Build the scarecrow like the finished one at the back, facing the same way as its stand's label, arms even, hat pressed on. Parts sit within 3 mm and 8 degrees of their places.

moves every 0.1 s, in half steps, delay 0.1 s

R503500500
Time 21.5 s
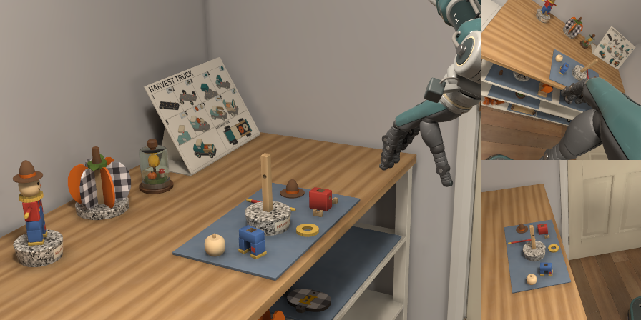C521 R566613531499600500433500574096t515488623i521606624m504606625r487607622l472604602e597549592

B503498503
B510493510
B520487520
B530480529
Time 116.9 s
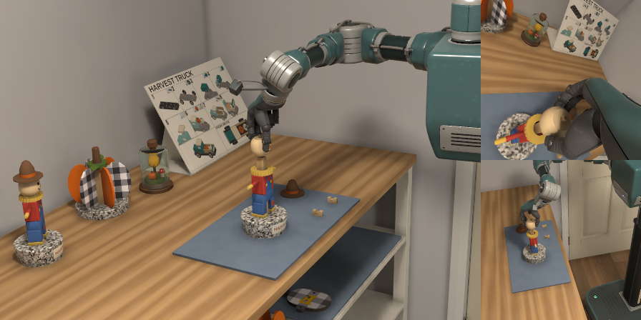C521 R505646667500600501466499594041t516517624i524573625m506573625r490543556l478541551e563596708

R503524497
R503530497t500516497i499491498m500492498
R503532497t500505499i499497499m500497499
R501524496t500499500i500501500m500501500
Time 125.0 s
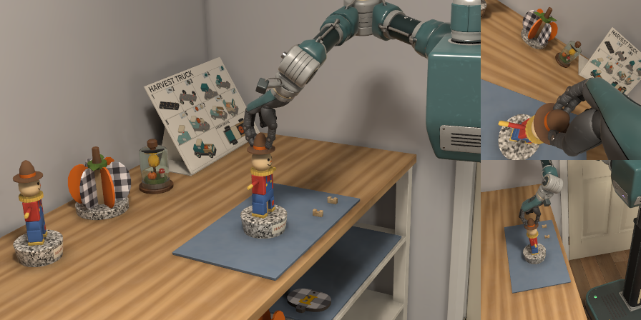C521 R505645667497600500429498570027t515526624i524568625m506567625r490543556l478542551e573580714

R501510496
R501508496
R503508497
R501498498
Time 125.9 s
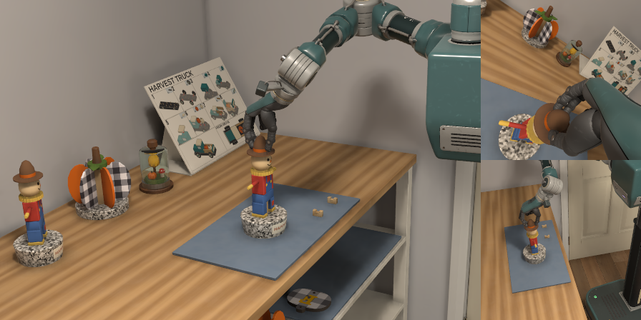C521 R505646667497600500429498570027t515526624i524568625m506567625r490543556l478542551e573580713

Rt501512497i499493498m500495498
R503496497t500502500i500499500m500499500
Rt500499500i500501500m500501500
Rt500499500i500501500m500502500
Rt500499500i500502500m500502500
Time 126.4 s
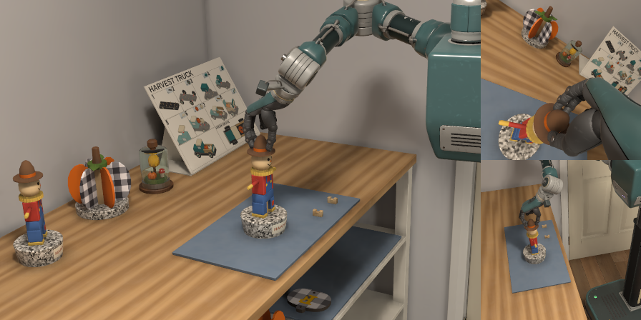C521 R505646667497600500429498570031t514524624i524570625m505569625r490543556l478542551e573580714

Rt500498500i500503500m500503500
Rt500497500
Rt500499500i499500500m500500499
Rt500495500i500504500m500505500r500499502l500499501
Rt501494500i500506500m501507500r500498506l501498505
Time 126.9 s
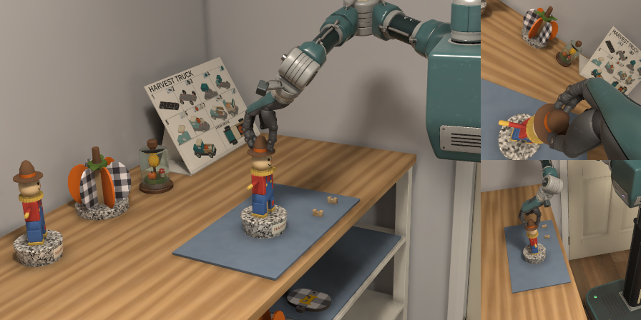C521 R505646667497600500429498570035t514522624i524572626m506571625r490543556l478542551e573580714

Rt501494500r500498504l500498504
Rr500498506l501499506
Rr500499505
Rl501500504
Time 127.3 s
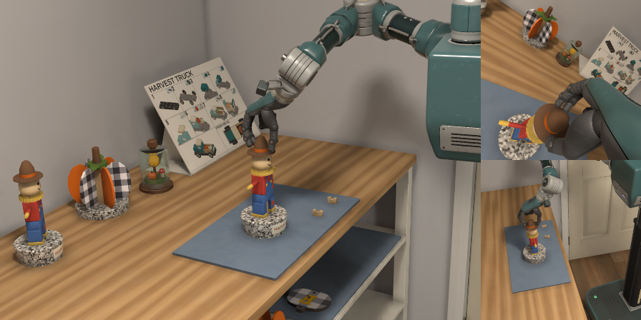C521 R505646667497600500429498570048t515516624i524578626m506578625r490540562l478539557e573580714

hold
Rr500500501
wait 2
R506486505t500497500i500503500m500503500
R514472514
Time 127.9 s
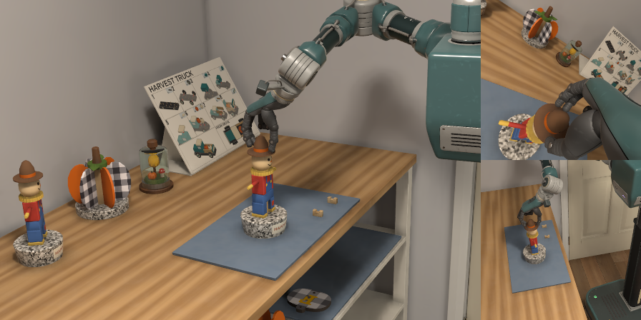C521 R505646667497600500429498570048t515515624i524579626m506578625r490540566l479539559e574579714

R531456525i500502500
R545448531
R555442518
R557442499e547470518
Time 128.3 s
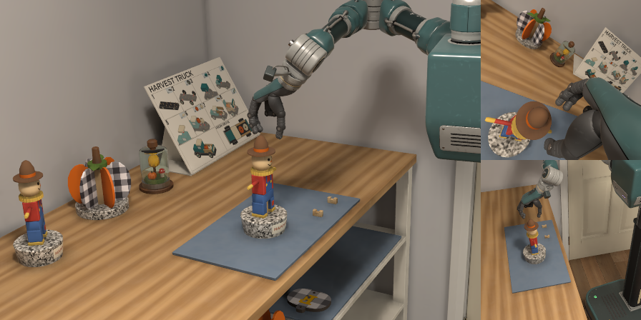C521 R512636673497600500429498570054t515513624i524581626m507581625r490540566l479539559e584575720

R552448473e523466500
R543456455
R526470454
R515484466
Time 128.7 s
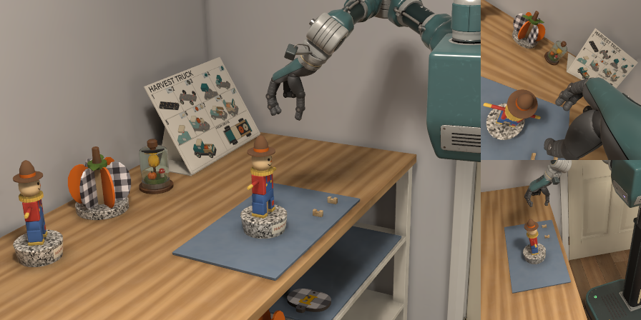C521 R523626667497600500429498570054t515513624i524581626m506581625r490540566l479539559e586569718

R508492481
hold
hold
hold
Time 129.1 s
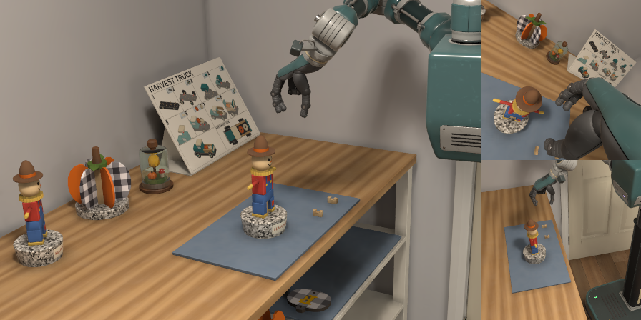C521 R524625664497600500429498570054t515513624i524581626m506581625r490540566l479539559e584568717

hold
hold
hold
hold
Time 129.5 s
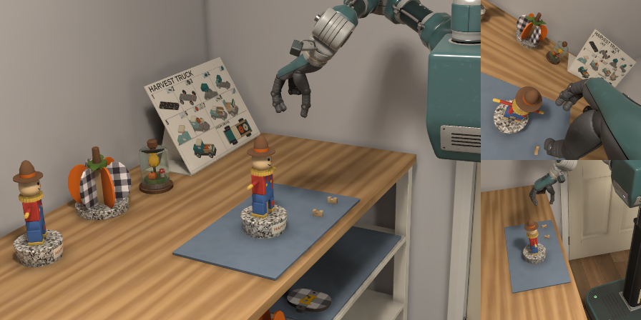C521 R524625664497600500429498570054t515513624i524581626m506581625r490540566l479539559e584568717

hold
hold
hold
hold
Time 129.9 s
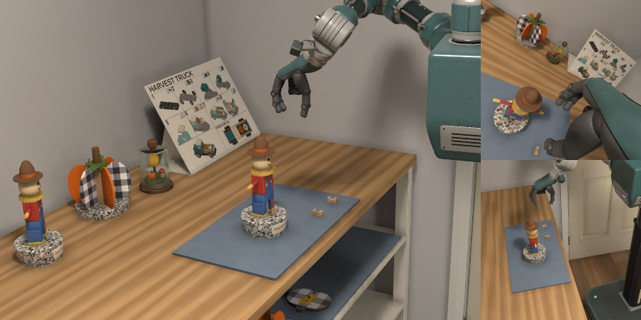C521 R524625664497600500429498570054t515513624i524581626m506581625r490540566l479539559e584568717

done
